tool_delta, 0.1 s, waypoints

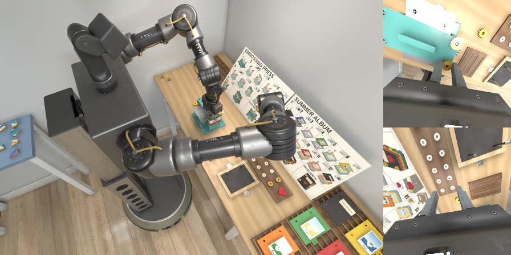R 286 873 482, 0 100 0, -94 0 -34, 46. L 72 875 642, 0 100 -1, 56 0 -83, 22. Base. Camera 1027, -3 84 54, 100 4 0

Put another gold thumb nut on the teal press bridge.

R500500501500500500500 L500500502499500563478 B500500500
